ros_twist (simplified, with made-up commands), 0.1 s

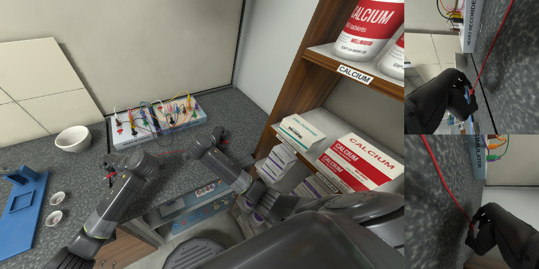R 444 -297 19, -15 -72 -67, 96 -27 7, 2, tips 18 34 106, 19 58 108, 7 45 64, -10 42 56, -22 42 51. L 449 192 34, -7 73 -68, -98 -17 -8, 2, tips 18 -34 106, 19 -57 108, 7 -45 64, -10 -43 56, -22 -42 51. Base. Camera 65 -30 571, 62 -25 -74, -37 -93 0

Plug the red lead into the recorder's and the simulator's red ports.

right_twist: {linear: {x: 0.050, y: 0.066, z: 0.099}, angular: {x: 0.41, y: -0.38, z: 0.09}}
right_gripper: {position: 0.000}
right_thumb: {thumb_x: 0.000, thumb_y: 0.000, thumb_z: 0.000}
right_index: {index_x: 0.000, index_y: 0.000, index_z: 0.000}
right_middle: {middle_x: 0.000, middle_y: 0.000, middle_z: 0.000}
right_ring: {ring_x: 0.000, ring_y: 0.000, ring_z: 0.000}
right_little: {little_x: 0.000, little_y: 0.000, little_z: 0.000}
left_twist: {linear: {x: 0.027, y: 0.038, z: 0.112}, angular: {x: -0.35, y: -0.41, z: -0.18}}
left_gripper: {position: 0.001}
left_thumb: {thumb_x: 0.000, thumb_y: 0.000, thumb_z: 0.000}
left_index: {index_x: 0.000, index_y: 0.000, index_z: 0.000}
left_middle: {middle_x: 0.000, middle_y: 0.000, middle_z: 0.000}
left_ring: {ring_x: 0.000, ring_y: 0.000, ring_z: 0.000}
left_little: {little_x: 0.000, little_y: 0.000, little_z: 0.000}
cmd_vel: {linear: {x: 0.000, y: 0.000}, angular: {z: 0.00}}
